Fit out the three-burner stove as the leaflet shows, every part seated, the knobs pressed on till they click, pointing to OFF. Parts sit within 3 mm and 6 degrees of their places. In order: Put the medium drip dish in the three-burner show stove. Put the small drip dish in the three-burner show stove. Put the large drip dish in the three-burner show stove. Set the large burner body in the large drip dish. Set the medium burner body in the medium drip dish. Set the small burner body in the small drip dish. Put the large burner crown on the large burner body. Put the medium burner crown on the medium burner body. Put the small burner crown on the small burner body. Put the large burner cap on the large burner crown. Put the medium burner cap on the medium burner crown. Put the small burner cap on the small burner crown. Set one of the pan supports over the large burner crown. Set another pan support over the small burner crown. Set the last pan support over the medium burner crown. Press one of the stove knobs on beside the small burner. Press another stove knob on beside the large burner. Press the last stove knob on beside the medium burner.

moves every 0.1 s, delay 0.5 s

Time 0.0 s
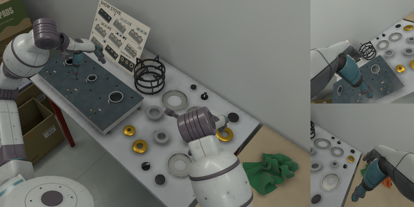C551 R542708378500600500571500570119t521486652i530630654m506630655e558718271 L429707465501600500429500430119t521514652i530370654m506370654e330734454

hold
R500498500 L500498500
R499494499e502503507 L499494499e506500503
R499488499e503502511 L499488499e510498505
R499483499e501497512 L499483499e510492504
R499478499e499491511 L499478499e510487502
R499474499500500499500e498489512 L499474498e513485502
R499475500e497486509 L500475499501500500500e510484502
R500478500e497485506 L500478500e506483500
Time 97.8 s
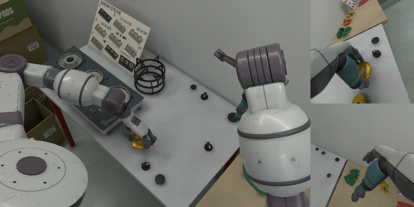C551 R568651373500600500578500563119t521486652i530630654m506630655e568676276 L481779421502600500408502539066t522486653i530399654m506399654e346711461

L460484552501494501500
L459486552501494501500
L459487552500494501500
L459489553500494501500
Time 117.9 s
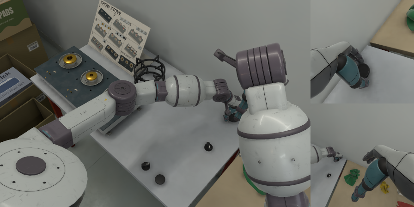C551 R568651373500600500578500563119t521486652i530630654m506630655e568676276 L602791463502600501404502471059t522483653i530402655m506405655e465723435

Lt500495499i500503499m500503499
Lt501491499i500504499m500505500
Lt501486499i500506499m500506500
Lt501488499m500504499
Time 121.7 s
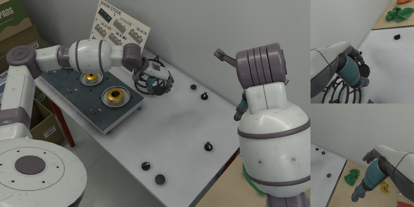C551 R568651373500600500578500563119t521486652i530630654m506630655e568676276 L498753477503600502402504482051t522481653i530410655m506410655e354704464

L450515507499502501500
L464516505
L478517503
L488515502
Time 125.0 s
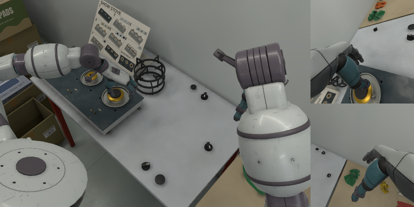C551 R568651373500600500578500563119t521486652i530630654m506630655e567676276 L464754465502600502400502505069t522487653i530398655m506398654e325705452

L531508440499514499500e544499515
L530509439499514499500e548500514
L528513440499514499500e551504512
L527514440500514500500e554506511
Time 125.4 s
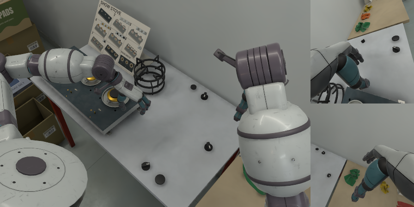C551 R568651373500600500578500563119t521486652i530630654m506630655e567676276 L478755441501600501403501525067t522486653i530398655m506398654e340705459

L525518440499513500500e556508508
L524522440499513499500e555510506
L522527443499513499500e554514503
L519532447500512499500e553516500
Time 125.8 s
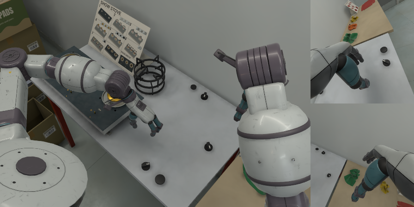C551 R568651373500600500578500563119t521486652i530630654m506630655e568676276 L490759416502600500410501544067t522486653i530398655m506398654e360705465

L514534459499509499500e542519497
L509534471499506499500e528518497
L504529485
L501522493500501500500
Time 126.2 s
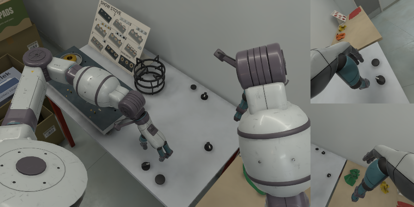C551 R568651373500600500578500563119t521486652i530630654m506630655e568676276 L500768392501600500420501561067t522486653i530398655m506398654e384709468

L500512498
hold
hold
hold
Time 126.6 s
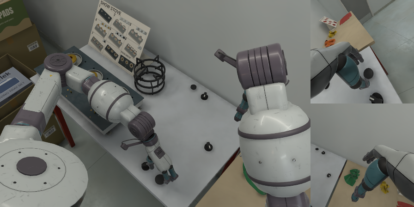C551 R568651373500600500578500563119t521486652i530630654m506630655e568676276 L505782378502600499427502568067t522486653i530398655m506398654e397716467

L501508501500501499500t499498500i500502500m500501500
L502516502t499495500i500505500m500505500
L501519501
L501514501t500496500i500505500m500505500
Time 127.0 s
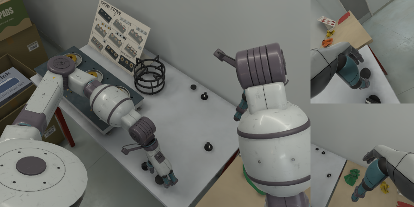C551 R568651373500600500578500563119t521486652i530630654m506630655e567676276 L505785378501600499427501568067t522486653i530398655m506398654e398718466

L500508500t500496500i500505500m500505500
Lt500496500i500505500m500505500
Lt500496500i500506500m500505500
Lt501496500i500506500m500504500
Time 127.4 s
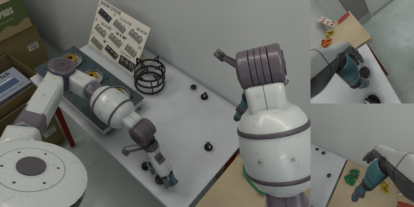C551 R568651373500600500578500563119t521486652i530630654m506630655e568676276 L505790378502600499427502569060t521482653i530402655m506402654e398721466

Lt501495500i500506500m500504500
Lt501495500i500506500m500504500
Lt500494500i500506500m500504500
Lt500494500i500501500m500504501
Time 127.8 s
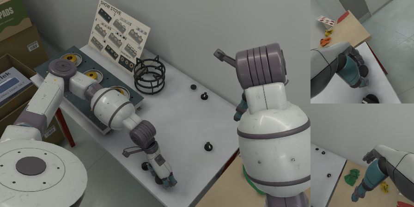C551 R568651373500600500578500563119t521486652i530630654m506630655e568676276 L505791378502600500427502569052t521480653i530408655m506408654e398721466

Lt500499499m500504500
Lt500499500m500505500
Lt501497500i500502500m500501500
Lt501493499i500505499
